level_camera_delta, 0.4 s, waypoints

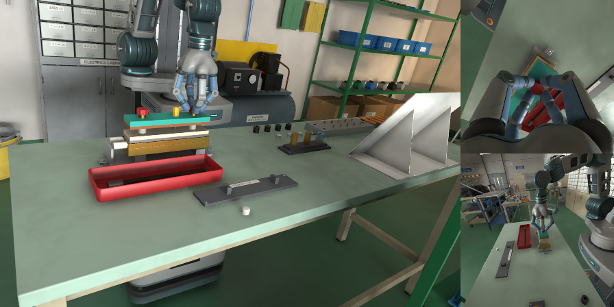R -69 259 901, 0 100 0, 38 0 -92, 22, tips 0 -21 156, 21 0 157, 0 20 156, -20 0 156. Base. Camera 404, 6 40 92, 99 -14 0

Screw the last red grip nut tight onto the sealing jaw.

R502498500500565500485t500530480i454500460m500456463r543500463 B500500500
